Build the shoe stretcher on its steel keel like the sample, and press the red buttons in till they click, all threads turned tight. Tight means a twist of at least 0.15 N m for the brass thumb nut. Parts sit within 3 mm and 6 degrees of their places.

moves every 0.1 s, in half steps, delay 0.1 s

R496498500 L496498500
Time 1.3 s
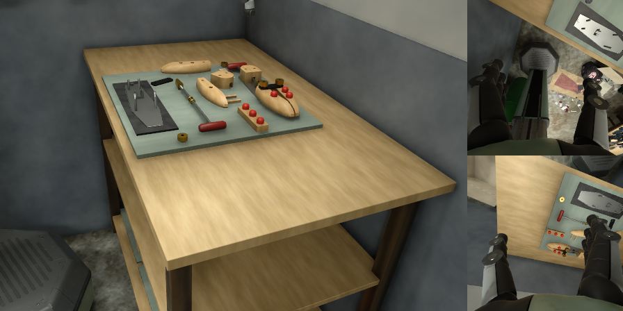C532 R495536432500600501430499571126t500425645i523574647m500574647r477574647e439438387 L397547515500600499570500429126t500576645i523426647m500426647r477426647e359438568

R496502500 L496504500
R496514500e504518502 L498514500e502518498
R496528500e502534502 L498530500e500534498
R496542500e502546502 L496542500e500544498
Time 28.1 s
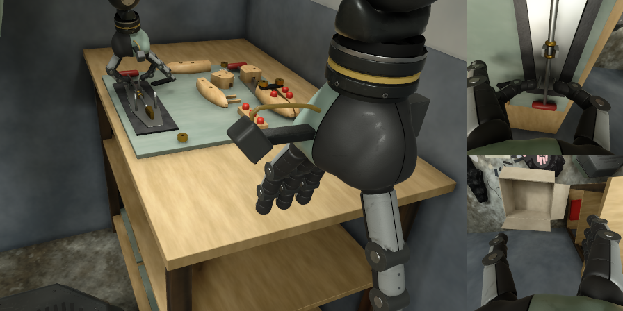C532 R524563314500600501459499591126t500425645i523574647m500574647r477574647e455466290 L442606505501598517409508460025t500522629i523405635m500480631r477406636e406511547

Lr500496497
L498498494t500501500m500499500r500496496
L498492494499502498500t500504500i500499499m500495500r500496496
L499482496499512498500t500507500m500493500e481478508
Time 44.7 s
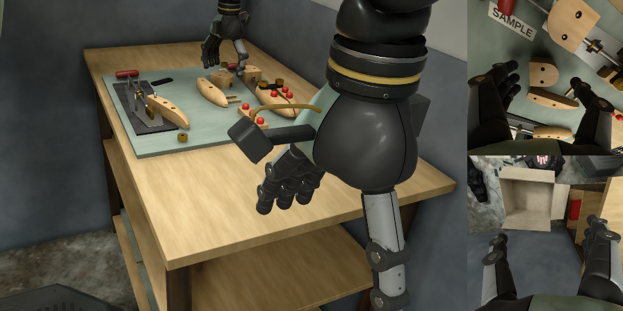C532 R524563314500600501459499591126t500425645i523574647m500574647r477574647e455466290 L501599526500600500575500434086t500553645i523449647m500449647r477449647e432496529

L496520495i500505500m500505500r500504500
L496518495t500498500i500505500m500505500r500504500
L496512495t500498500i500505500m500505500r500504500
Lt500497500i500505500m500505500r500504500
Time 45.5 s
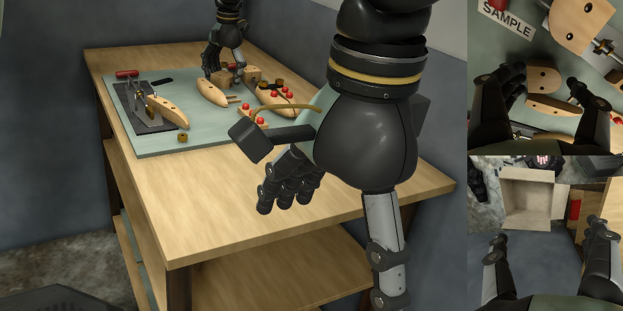C532 R525563314500600501459499591126t500425645i523574647m500574647r477574647e454466290 L501604526500600500575500434068t500546645i523461647m500460647r477459647e433499529

Lt500495500i500505500m500505500r500505500
Lt500495500i500505500m500505500r500505500
Lt500495500i500505500m500505500r500505500
Lt500495500i500505500m500505500r500505500
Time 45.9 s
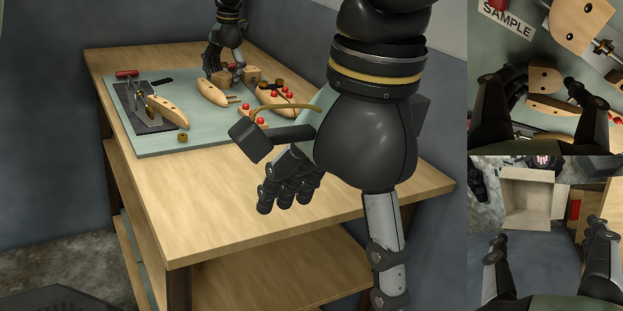C532 R525563314500600501459499591126t500425645i523574647m500574647r477574647e455466290 L501604526500600500575500434058t500541645i523466647m500466647r477465647e433499529

Lt500500499i500505500m500501500r500506500
Lt500496499i500502499m500502499r500502499
Lt500488499i500504499m500505499r500504499
Lt500481497i500507498m500508498r500507498
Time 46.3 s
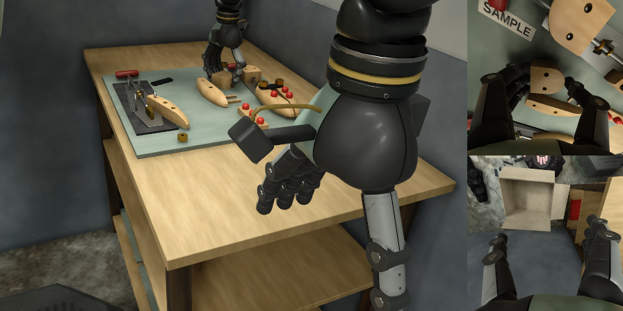C532 R525563314500600501459499591126t500425645i523574647m500574647r477574647e455466290 L501604526500600500575500434054t500540645i523469647m500468647r477468647e433499529

Lt500481496i500508498m500509498r500508498
Lt500481496i500510498m500510498r500510498
hold
L495500497
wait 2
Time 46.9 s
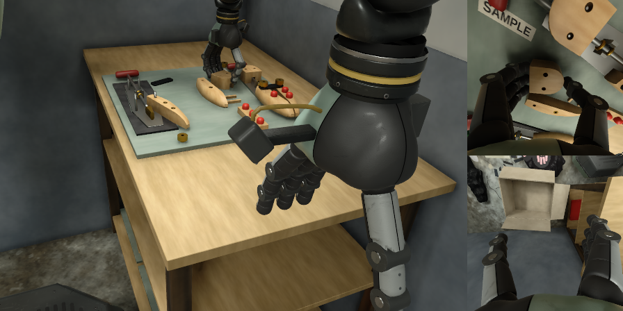C532 R525563314500600501459499591126t500425645i523574647m500574647r477574647e454466290 L500604526500600500575500434052t500538645i523469646m500468646r477468647e433499529

hold
L497496497
L496492495
L496478495
L493462495500496500500
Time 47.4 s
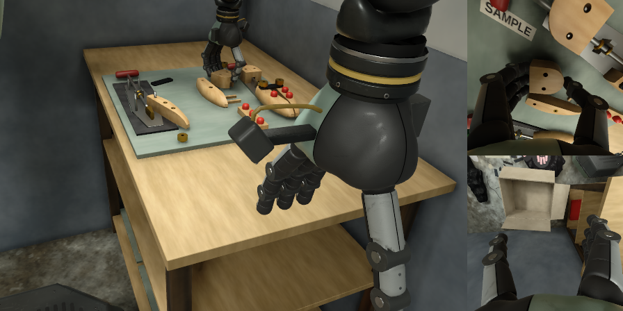C532 R525563314500600501459499591126t500425645i523574647m500574647r477574647e454466290 L500603526500600500575500434052t500538645i523469646m500468646r477468647e432499529

L479448491500478500500
L461446486500454500500
L442462481502430499500
L431482477502414499500e459508532
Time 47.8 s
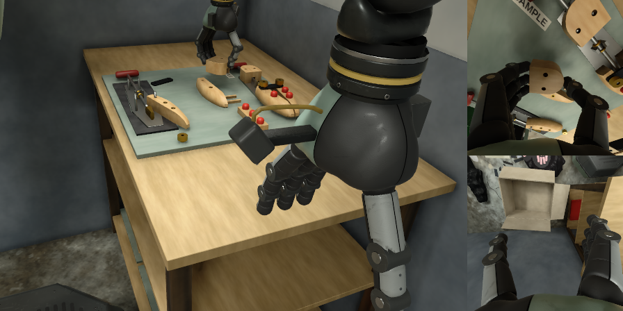C532 R525563314500600501459499591126t500425645i523574647m500574647r477574647e454466290 L495592524500600500589500454052t500538645i523469646m500468646r477468647e427494533

L427494476500406500500e458496528
L425496474500404500500e460504527
L425496474500404500500e458500525
L424498475500406500500e458500522
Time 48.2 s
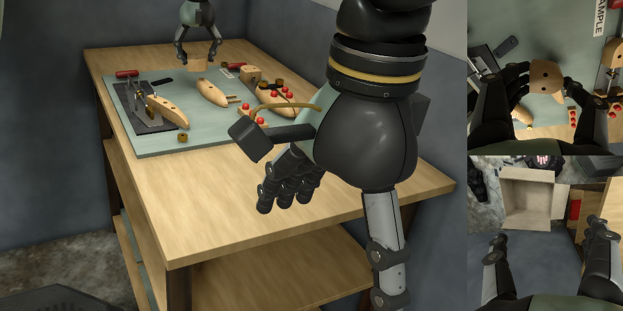C532 R525563314500600501459499591126t500425645i523574647m500574647r477574647e454466290 L479591520500600500598500522052t500538645i523469646m500468646r477468647e416493540

L425496474502404499500e457510523
L425496474502404499500e457504521
L424498473500404500500e457498518
L427496473500406500500e457506518
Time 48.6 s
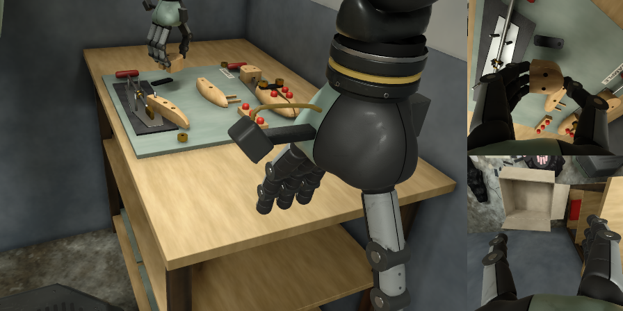C532 R524563314500600501459499591126t500425645i523574647m500574647r477574647e455466290 L463590515500600501559499581052t500538645i523469646m500468646r477468647e405492546

L427496476500404500500e456514516
L428498474500406500500e455518518
L434500478500416500500e455514515
L442504478500426500500
